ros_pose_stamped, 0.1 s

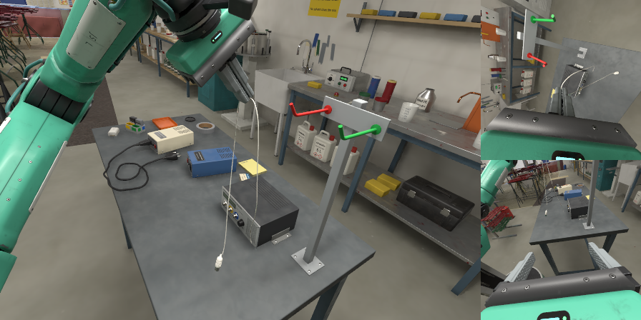R 607 -85 212, -12 90 -42, 99 14 1, 110. L 522 328 460, 63 9 -77, -76 -16 -64, 1. Camera 327 -26 574, 42 75 -51, 89 -45 8
right_pose: {position: {x: 0.6066, y: -0.0847, z: 0.2124}, orientation: {x: -0.550, y: -0.638, z: -0.356, w: 0.404}}
right_gripper: {position: 0.1100}
left_pose: {position: {x: 0.5217, y: 0.3276, z: 0.4602}, orientation: {x: -0.726, y: 0.599, z: -0.228, w: 0.251}}
left_gripper: {position: 0.0012}

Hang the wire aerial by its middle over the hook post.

right_pose: {position: {x: 0.6064, y: -0.0851, z: 0.2123}, orientation: {x: -0.549, y: -0.638, z: -0.357, w: 0.404}}
left_pose: {position: {x: 0.5275, y: 0.3009, z: 0.4777}, orientation: {x: -0.702, y: 0.617, z: -0.239, w: 0.264}}
left_gripper: {position: 0.0050}
